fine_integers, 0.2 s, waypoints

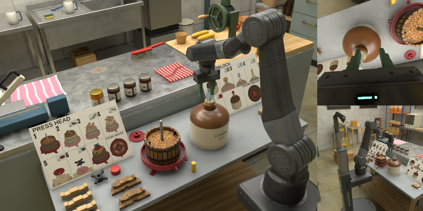R 550 28 1082, 0 0 -100, 11 99 0, 46. Base. Camera -474 692 1828, 77 -32 -55, -42 -90 -7
54990,2801,108227,-1699,-31348,19,4560,0,0,0

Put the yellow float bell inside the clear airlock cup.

52206,6301,105227,-1432,-31341,21,4558,-61,106,-8
